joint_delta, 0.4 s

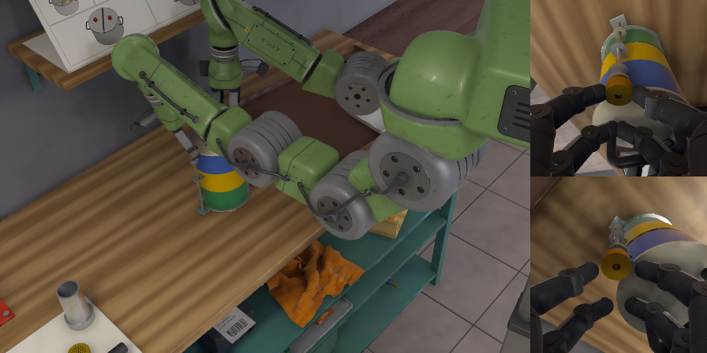R joints -13 33 34 53 115 156 5, 629 -62 188, 6 4 -100, -53 85 0, 30, tips 18 -24 145, 18 22 145, -18 13 145, -18 -13 145. L joints -7 38 41 30 135 155 -81, 616 55 195, -16 -30 -94, 87 -49 1, 17, tips 19 16 146, 18 -17 145, -18 -5 145, -18 4 145. Torso joints 745. Base. Camera -102 784 997, 45 -59 -67, -83 -56 -6

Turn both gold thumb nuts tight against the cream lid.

R500495508503484515523515t500498502i500513501m500515501r500489501 L499499503499498502499485t500470483i501544470m500540468r500460467 B500500500
